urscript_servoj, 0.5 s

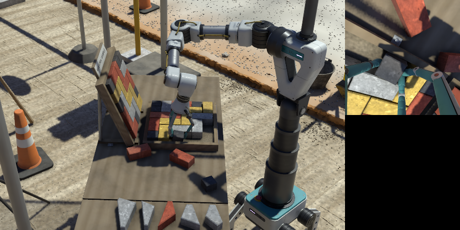R joints 84 59 -95 106 -110 81 -87, 508 -283 906, 16 -15 -97, 72 -66 22, 31, tips 0 -56 200, 5 1 197, -5 1 198. Torso joints 408. Base. Camera 1665 1095 2288, -53 -63 -58, -77 64 0
servoj([1.4687, 1.0257, -1.6588, 1.8550, -1.9163, 1.4179, -1.5228])
rq_move(209)
set_thumb([0.000, -0.056, 0.200])
set_index([0.005, 0.001, 0.197])
set_middle([-0.005, 0.001, 0.198])
set_torso([0.408])
set_base([0.000, 0.000, 0.0000])

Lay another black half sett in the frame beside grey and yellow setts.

servoj([1.4675, 1.0260, -1.6584, 1.8542, -1.9153, 1.4162, -1.5236])
rq_move(185)
set_thumb([0.000, -0.071, 0.199])
set_index([0.013, 0.005, 0.197])
set_middle([-0.014, 0.005, 0.197])
set_base([0.000, 0.000, -0.0002])
